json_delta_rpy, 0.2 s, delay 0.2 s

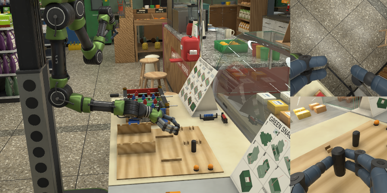R 588 -305 884, 77 -47 -43, -54 -84 -3, 16, tips 0 -17 145, 12 17 147, -12 17 146. L 266 706 1168, -22 26 -94, 76 65 0, 36, tips 0 27 129, 12 -26 130, -12 -26 131. Base. Camera 340 -1879 1559, 6 95 -31, 100 -8 -4

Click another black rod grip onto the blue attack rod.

{"right": {"position": {"x": -2.8, "y": -0.7, "z": 1.5}, "rotation": {"roll": 0.0, "pitch": -0.2, "yaw": 0.0}, "grip": 0.02}, "left": {"position": {"x": -3.6, "y": -1.1, "z": 1.4}, "rotation": {"roll": 0.0, "pitch": -0.2, "yaw": 0.0}, "grip": 0.28}, "base": {"forward": 15.0, "left": 3.8, "turn_left": 0.0}}
